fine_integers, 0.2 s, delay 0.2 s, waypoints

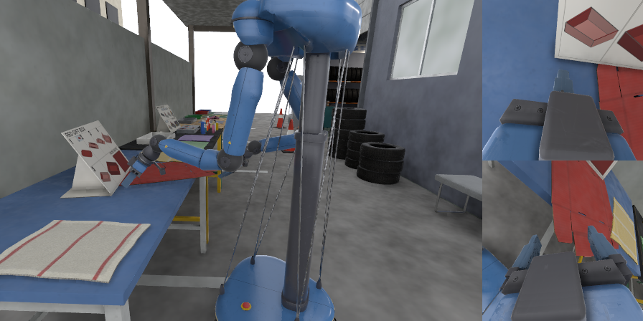R 347 -97 842, 80 32 -51, 60 -46 65, 94. L 591 285 845, 56 32 -77, 49 -87 0, 0. Base. Camera -207 1075 1232, 33 -91 -26, -94 -35 3
34689,-9709,84219,20666,14735,14074,9400,59077,28507,84539,-27082,-7037,-9839,0,0,0,0

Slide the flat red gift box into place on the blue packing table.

34669,-9077,83019,17210,15928,15052,9400,60203,28922,84139,-27024,-7153,-9822,2,66,23,7
